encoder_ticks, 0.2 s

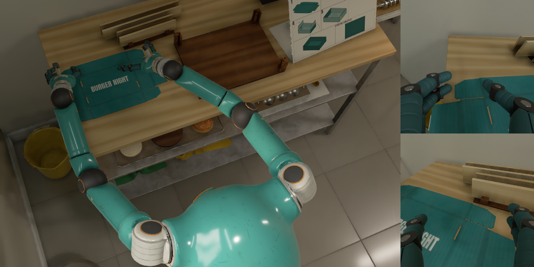R joints 92 20 -40 51 -146 44 -68, 808 34 61, 77 35 -53, 42 -91 1, 126, tips 0 -75 146, 12 74 147, -12 74 147. L joints 78 34 0 53 -145 55 -96, 836 305 66, 81 -15 -57, -14 -99 5, 49, tips 0 34 146, 12 -33 146, -12 -33 146. Torso joints 408. Base. Camera -224 311 1642, 37 -22 -90, -39 -92 7
3094,2271,1588,2628,388,2546,1278,126,0,-75,146,12,74,147,-12,74,147,2938,2429,2052,2646,398,2669,952,49,0,34,146,12,-33,146,-12,-33,146,408,0,0,2048

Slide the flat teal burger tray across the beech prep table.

3092,2245,1578,2557,394,2487,1258,126,0,-75,146,12,74,147,-12,74,147,2947,2418,2043,2569,417,2608,915,50,0,34,146,12,-33,147,-12,-33,147,408,0,0,2048
